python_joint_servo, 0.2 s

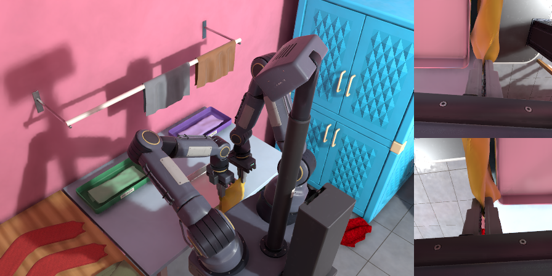R joints -17 37 -24 132 -17 21 -75, 299 -214 130, -13 0 -99, 99 -3 -13, 4. L joints -9 75 47 103 -69 65 6, 302 -97 130, -13 1 -99, -99 3 13, 2. Torso joints 591. Base. Camera -445 721 1351, 54 -53 -65, -69 -72 2
right.servo_j([-0.292, 0.648, -0.426, 2.300, -0.305, 0.359, -1.301])
right.gripper.move(0.004)
left.servo_j([-0.165, 1.309, 0.824, 1.805, -1.199, 1.127, 0.100])
left.gripper.move(0.002)
torso.move(0.591)
base.move(0.000, 0.000, 0.000)

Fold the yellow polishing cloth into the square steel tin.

right.servo_j([-0.247, 0.701, -0.388, 2.211, -0.288, 0.409, -1.318])
right.gripper.move(0.000)
left.servo_j([-0.139, 1.338, 0.815, 1.739, -1.195, 1.139, 0.031])
left.gripper.move(0.000)
